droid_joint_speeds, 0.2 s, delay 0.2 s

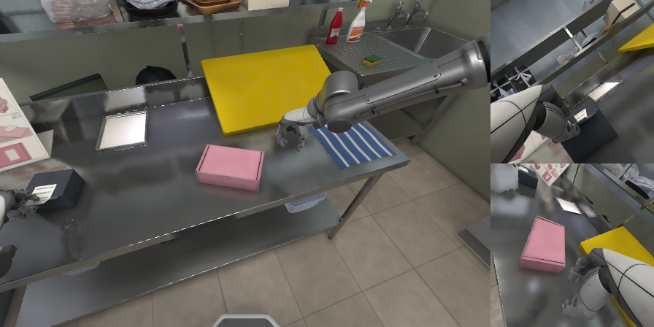R joints 100 56 -120 111 77 -21 30, 642 -149 988, -7 -9 -99, 62 78 -11, 36, tips 14 25 134, 25 77 135, 7 77 135, -11 43 72. L joints -26 36 22 117 35 -26 9, 453 615 934, 58 11 -81, -79 -15 -59, 0, tips 17 -44 135, 17 -62 136, 7 -47 80, -10 -43 72. Torso joints 783. Base. Head 0 49. Camera 131 1 1479, 66 0 -75, 0 -100 0

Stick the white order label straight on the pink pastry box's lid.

[0.00, 0.00, 0.00, 0.00, -0.01, 0.00, 0.00, 0.66, 0.000, 0.000, 0.000, 0.000, 0.000, 0.000, 0.000, 0.000, 0.000, 0.000, 0.000, 0.000, 0.01, 0.00, 0.00, 0.00, 0.00, 0.00, 0.00, 1.00, 0.001, -0.005, -0.004, 0.002, 0.007, 0.000, 0.000, 0.000, -0.006, 0.000, 0.000, -0.009, 0.000, 0.000, 0.000, 0.00, 0.00, 0.00]
